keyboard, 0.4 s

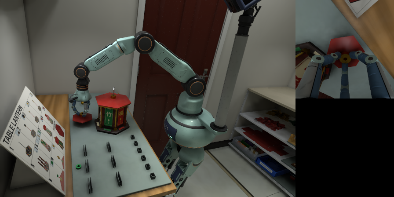R -304 551 931, -1 100 0, -63 0 78, 23, tips 0 -19 146, 18 11 146, -17 10 146. Base. Camera 626, 5 40 91, 99 -13 0

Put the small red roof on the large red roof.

> d3 r89 x15 thumb 0 3 -2 index -5 -3 -4 middle 4 -3 -4
